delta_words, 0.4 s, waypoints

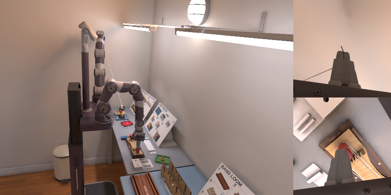R -1 911 1423, 1 100 0, -98 1 22, 0. L -476 173 2247, -18 35 92, 0 -93 36, 0. Base. Camera 992, 2 32 95, 100 -7 0

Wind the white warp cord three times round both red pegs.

R left 1 down 5 away 2 tipaway 0 open 1 L left 1 up 1 away 1 tipaway 0 open 1 B500500500
